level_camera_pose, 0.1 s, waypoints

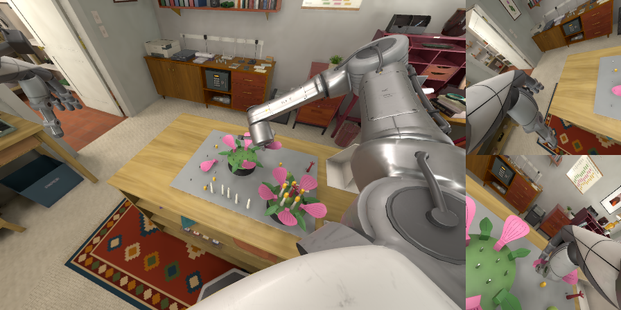R 159 544 562, 15 98 11, 38 -16 91, 1, tips 17 38 133, 18 61 135, 7 49 68, -11 46 60. L -397 211 322, 0 100 0, 42 0 -91, 104, tips 9 10 133, 25 -112 135, 6 -113 135, -11 -113 131. Base. Head -25 47. Camera 694, 0 73 68, 100 0 0
R540636391515598511538484591001t500500500i500500500m500500500r500500500 L401553330500600500542500409104t500500500i500500500m500500500r500500500 B500500500 E500500

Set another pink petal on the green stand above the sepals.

R527637388514599503514495599000t503526489i504473487m500499500r500499501 E496500
